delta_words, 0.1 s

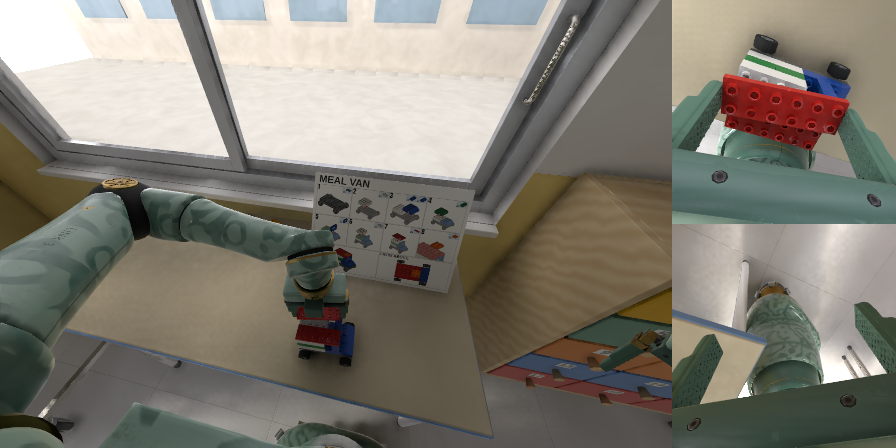R 474 412 39, -4 99 -15, 47 -12 -87, 110. L -37 484 205, 1 100 1, 100 -1 -3, 95. Base. Camera 614, 0 72 70, 100 0 0

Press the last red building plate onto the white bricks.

R right 0 L right 4 down 10 near 6 cw 6 close 9 B500500500
